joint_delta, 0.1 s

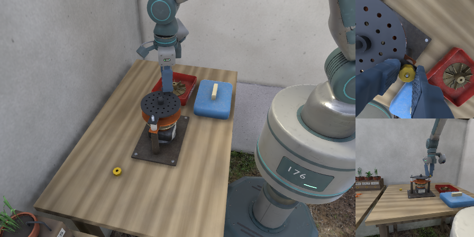R joints 71 25 108 -3 47 163, 183 -490 168, -4 -3 -100, -79 -61 5, 25. Torso joints 163. Base. Camera 711 -124 620, -61 -38 -69, -52 85 0

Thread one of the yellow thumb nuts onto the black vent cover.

R499501500498500503514 B500500500
